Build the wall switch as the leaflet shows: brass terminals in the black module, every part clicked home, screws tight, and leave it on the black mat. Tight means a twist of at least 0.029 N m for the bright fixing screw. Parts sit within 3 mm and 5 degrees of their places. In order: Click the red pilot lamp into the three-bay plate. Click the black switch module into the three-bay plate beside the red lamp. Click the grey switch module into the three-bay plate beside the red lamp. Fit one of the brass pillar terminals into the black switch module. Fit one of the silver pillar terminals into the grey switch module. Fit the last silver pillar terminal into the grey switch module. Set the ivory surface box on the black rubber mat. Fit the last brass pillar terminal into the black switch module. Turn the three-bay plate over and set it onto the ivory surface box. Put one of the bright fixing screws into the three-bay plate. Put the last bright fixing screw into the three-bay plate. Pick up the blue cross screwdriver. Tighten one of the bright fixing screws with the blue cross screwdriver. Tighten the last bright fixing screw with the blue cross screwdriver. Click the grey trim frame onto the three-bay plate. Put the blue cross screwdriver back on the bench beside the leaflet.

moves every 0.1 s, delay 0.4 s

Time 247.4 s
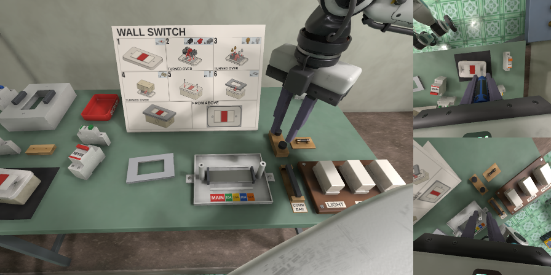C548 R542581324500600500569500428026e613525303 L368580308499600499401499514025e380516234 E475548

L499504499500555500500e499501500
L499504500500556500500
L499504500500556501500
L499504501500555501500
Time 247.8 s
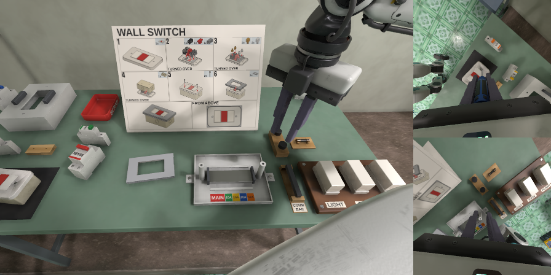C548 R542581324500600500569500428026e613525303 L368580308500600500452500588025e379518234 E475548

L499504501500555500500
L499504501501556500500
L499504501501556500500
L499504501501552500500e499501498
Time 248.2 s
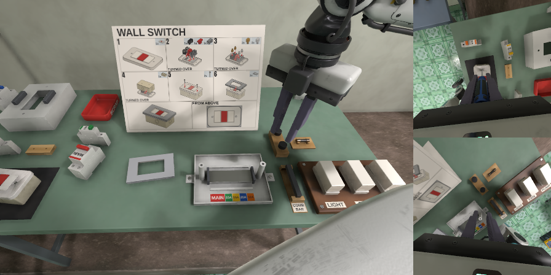C548 R542581324500600500569500428026e613525303 L368581308500600500522500598025e379519234 E475548

L499504501501532500500
L500504502501512500500
hold
hold
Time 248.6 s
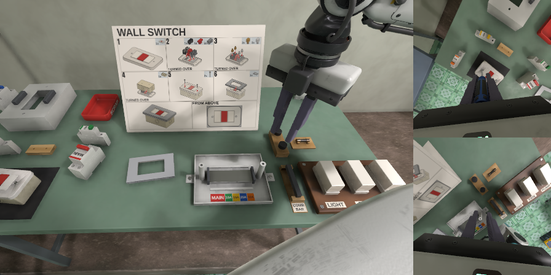C548 R542581324500600500569500428026e613525303 L368581308500600499586500551025e379520234 E475548

L500500501
L500497501501497500500
L500496501501478500500
L500497500500457500500
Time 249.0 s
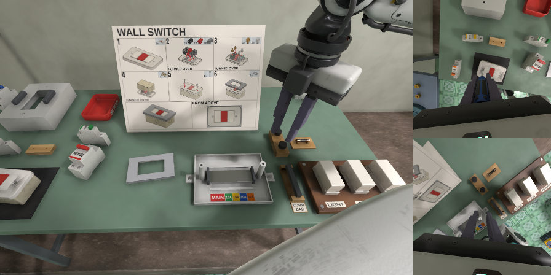C548 R542581324500600500569500428026e613525303 L368580308500600499594501534025e379520234 E475548

L500498500500448500500
L500499501500446500500
L500500500500446499500
L500500500500446499500e501495499
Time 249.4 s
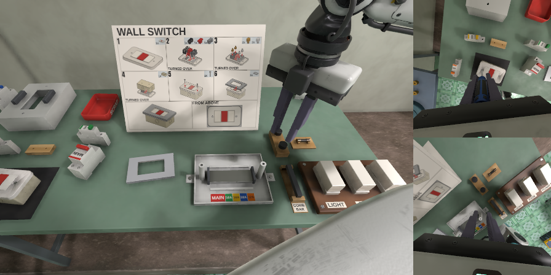C548 R542581324500600500569500428026e613524303 L368579308500600500584500555025e379519234 E475548

L500500500500446500500
L500499500500446500500
L500500500500445500500
L500500500500445500500
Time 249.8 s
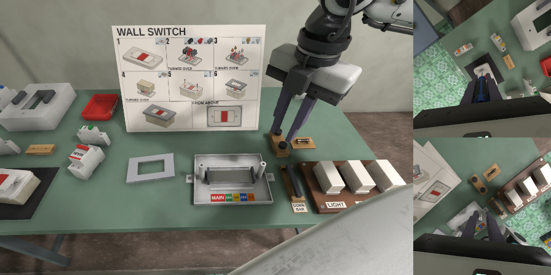C548 R542581324500600500569500428026e613525303 L368580308500600500507500600025e380518234 E475548

L500500500500446500500
L500500500500446500500e501495500
L500500500500446500500
L500500500500446500500
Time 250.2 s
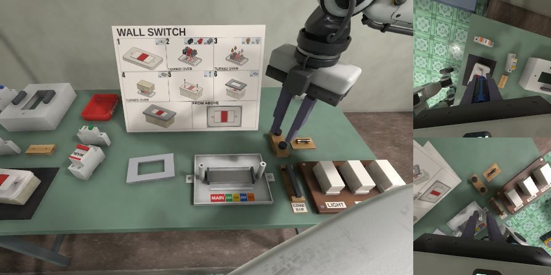C548 R542581324500600500569500428026e613525303 L368580308500600500439500579025e380517234 E475548

L500500500500446500500
L500500500500445500500
L500500500500445500500e502494500
L500499500500446500500
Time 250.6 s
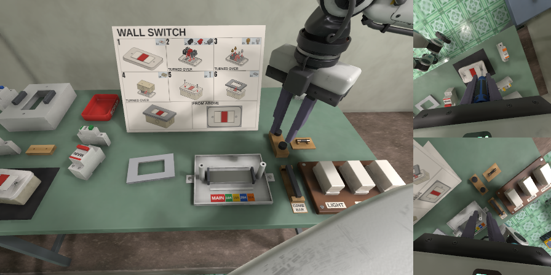C548 R542581324500600500569500428026e613525303 L368580308500600500400500500025e380516234 E475548

L500499500500446500500
L500500500500446500500
L500500500500446500500
L500500500500446500500
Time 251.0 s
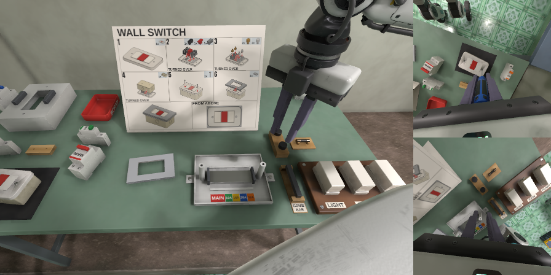C548 R542581324500600500569500428026e613525303 L368580308500600500425500434025e381514234 E475548

L500500500500445499500e503494501
L500500500500445499500
L500499500500446500500
L500500500499446500500
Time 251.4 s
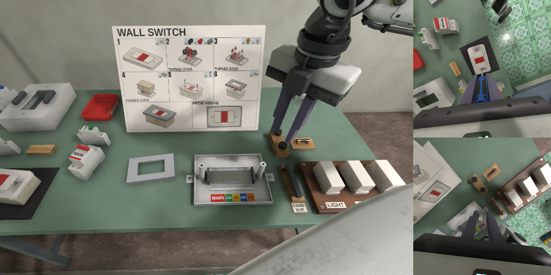C548 R542581324500600500569500428026e613525303 L368580308500600500497500400025e381513234 E475548

L500500500499446500500
L500500500500449500500
L501503500500469500500
L500506499500489500500
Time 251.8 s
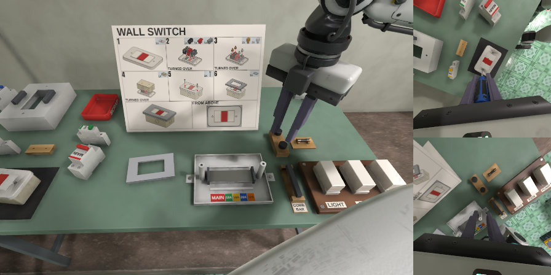C548 R542581324500600500569500428026e613524303 L368580308500600500572500430025e383510234 E475548

L500505500
hold
hold
L499504500500523500500
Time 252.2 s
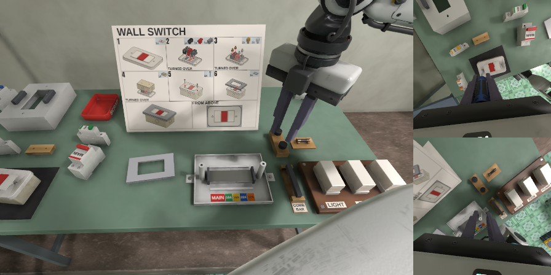C548 R542581324500600500569500428026e613525303 L368580308500600500598500482025e383510234 E475548

L499504500500546500500
L499504500500555500500e498504499
L499504500500555500500e498503499
L499504500500555500500e497505499
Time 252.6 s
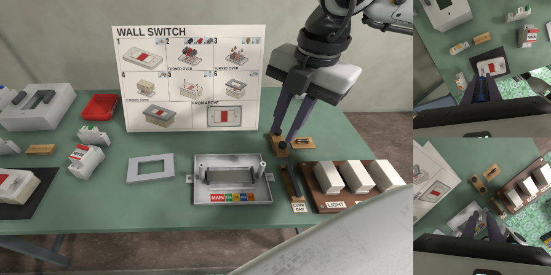C548 R542581324500600500569500428026e613525303 L368580308500600500595500470025e383510234 E475548

L499504501500556500500e498505499
L499504501501556500500
L500504501501555500500
L500504500501555500500
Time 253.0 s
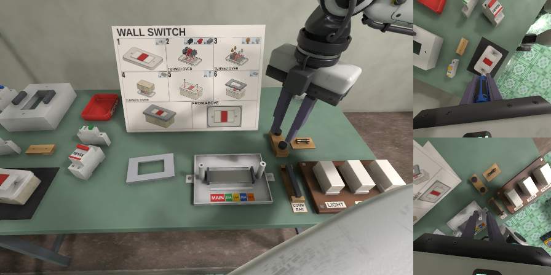C548 R542581324500600500569500428026e613525303 L368581308500600499534500406025e382512234 E475548

L500504500500556499500
L500504501500556499500
L500504501500555500500
L500504501501555500500
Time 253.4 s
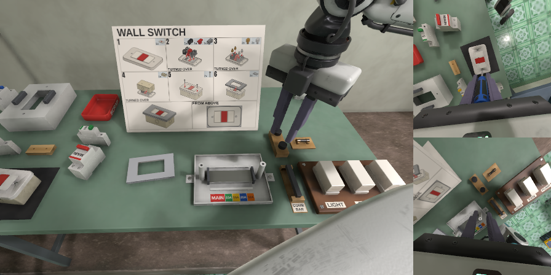C548 R542581324500600500569500428026e613525303 L368581308499600500463500407025e381514234 E475548

L500504500501556499500e498502498
L500504501500556499500
L500504501500556499500
L500504501500556499500
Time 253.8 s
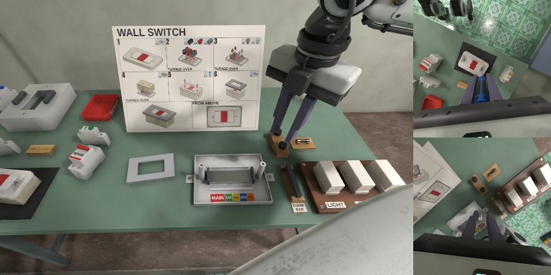C548 R542581324500600500569500428026e613525303 L368581308499600499407499463025e380516234 E475548

L500504500501555499500
L501504500501555499500
L501504500500556499500
L501504501500556499500
